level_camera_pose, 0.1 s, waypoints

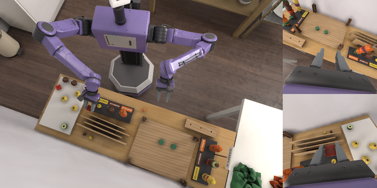R -322 1095 167, -28 74 -61, -91 0 41, 37. L 121 1054 215, -8 74 -67, -99 0 12, 39. Base. Camera 1303, 0 97 23, 100 0 0
R420774292472574439409500541037 L530763304492574433401500512039 B500500500

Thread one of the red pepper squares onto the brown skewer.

R442769294473574439408500540035 L530763304491574433401500513039
